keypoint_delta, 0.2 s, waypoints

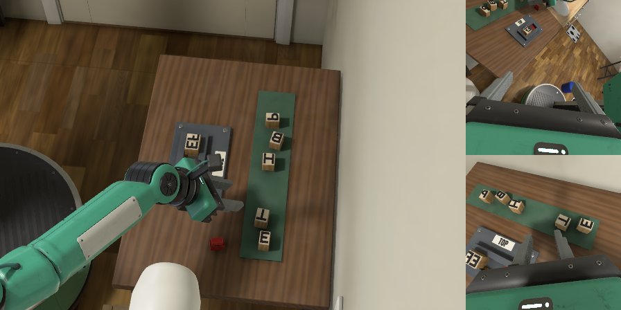R 2 1272 731, 64 71 29, 42 0 -91, 40. L -195 1099 1161, 1 63 -77, -87 -38 -32, 110. Base. Camera 1340, 0 84 54, 100 -1 0

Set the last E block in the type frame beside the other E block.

R510499493518502477499502470 L500500500 B500500500
